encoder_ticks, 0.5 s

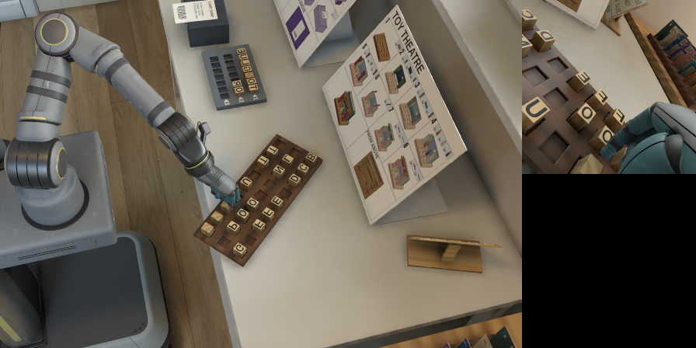R joints -73 61 -93 133 75 37 -14, 430 -98 47, 0 0 -100, 66 -75 0, 15, tips 13 20 104, 13 59 105, 5 37 62. Torso joints 403. Base. Camera 290 -796 1255, 16 52 -84, 97 -26 3
1219,2743,990,3558,2902,2465,1893,15,13,20,104,13,59,105,5,37,62,403,0,0,2048

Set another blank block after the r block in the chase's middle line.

1250,2745,1031,3554,2944,2442,1868,17,13,19,104,13,60,105,5,36,62,403,0,0,2048
